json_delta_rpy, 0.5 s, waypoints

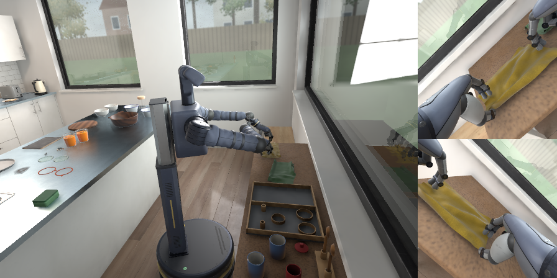R 532 105 28, 13 -3 -99, 97 -22 14, 29, tips 15 25 125, 23 69 126, 6 69 125, -10 40 66, -21 39 59. L 610 293 28, 11 -8 -99, -84 53 -13, 30, tips 15 -24 124, 24 -69 125, 6 -69 125, -10 -40 66, -21 -39 59. Base. Camera -25 -1355 768, 12 92 -37, 99 -15 -7

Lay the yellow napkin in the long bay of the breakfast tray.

{"right": {"position": {"x": -22.6, "y": 10.0, "z": 26.2}, "grip": 0.44, "thumb": {"thumb_x": 0.0, "thumb_y": -7.0, "thumb_z": 0.0}, "index": {"index_x": 0.0, "index_y": 7.0, "index_z": 0.0}, "middle": {"middle_x": 0.0, "middle_y": 6.3, "middle_z": 0.0}, "ring": {"ring_x": 0.0, "ring_y": -0.6, "ring_z": -0.6}, "little": {"little_x": 0.2, "little_y": 0.0, "little_z": 0.1}}, "left": {"position": {"x": -23.1, "y": 9.0, "z": 26.2}, "grip": 0.44, "thumb": {"thumb_x": 0.0, "thumb_y": 6.0, "thumb_z": 0.0}, "index": {"index_x": 0.0, "index_y": -7.0, "index_z": 0.0}, "middle": {"middle_x": 0.0, "middle_y": -7.0, "middle_z": 0.0}, "ring": {"ring_x": -0.1, "ring_y": 0.3, "ring_z": 0.0}, "little": {"little_x": 0.2, "little_y": 0.0, "little_z": 0.1}}}
